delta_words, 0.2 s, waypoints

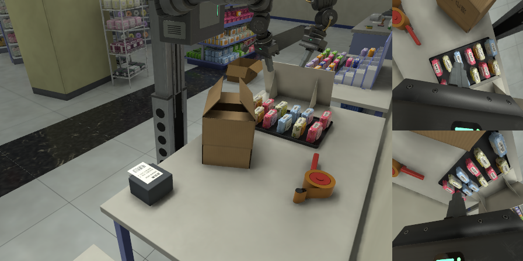R 323 352 1165, 35 93 14, -37 0 93, 0. L 484 352 1230, -35 93 -14, -37 0 93, 0. Base. Camera 1494, 0 49 87, 100 0 0

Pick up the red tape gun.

R left 2 up 1 away 1 tipaway 0 L left 2 up 1 away 1 tipaway 0 B522501563
